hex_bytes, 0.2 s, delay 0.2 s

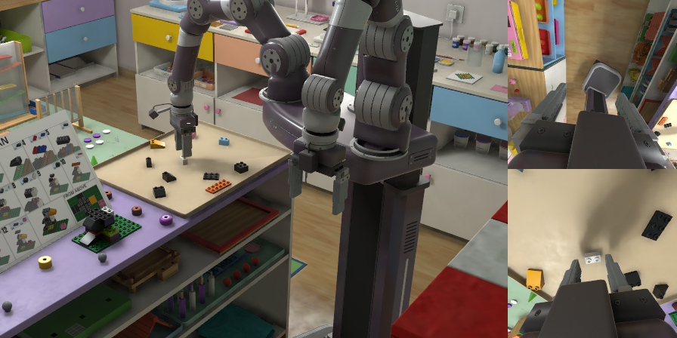R -207 967 2025, 1 100 -1, 45 -1 -89, 47. L 135 702 1250, 0 100 0, -76 0 65, 94. Base. Camera 1777, 1 45 89, 100 -1 0

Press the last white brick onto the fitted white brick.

7FE8088008008008007FA800800800800800800000800800800
